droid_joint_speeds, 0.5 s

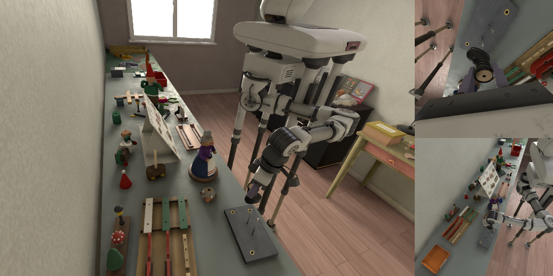R joints -111 93 84 120 -104 -88 58, 522 285 195, 8 -17 -98, 93 37 1, 37. Torso joints 689. Base. Camera 989 536 716, -56 -62 -55, -78 62 9

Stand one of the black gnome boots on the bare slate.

[0.00, -0.06, 0.07, -0.09, 0.06, 0.00, 0.10, 0.69, 0.000, 0.000, 0.000, 0.000]
